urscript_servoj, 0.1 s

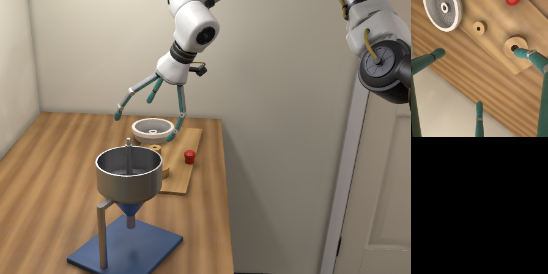R joints 32 130 -51 111 -91 48 126, 348 -684 155, 23 -43 -87, 54 80 -26, 146, tips 0 -79 200, 69 40 200, -69 40 199. Torso joints 266. Base. Camera 849 322 617, -51 -75 -41, -84 55 5
servoj([0.5656, 2.2669, -0.8899, 1.9314, -1.5826, 0.8326, 2.1935])
rq_move(43)
set_thumb([0.000, -0.079, 0.200])
set_index([0.069, 0.040, 0.200])
set_middle([-0.069, 0.040, 0.199])
set_torso([0.266])
set_base([0.000, 0.000, 0.0000])

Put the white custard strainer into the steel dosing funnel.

servoj([0.6063, 2.2274, -0.9998, 1.8015, -1.4646, 0.8306, 2.0420])
rq_move(42)
set_index([0.068, 0.039, 0.200])
set_middle([-0.068, 0.039, 0.200])
set_base([0.000, 0.000, 0.0001])
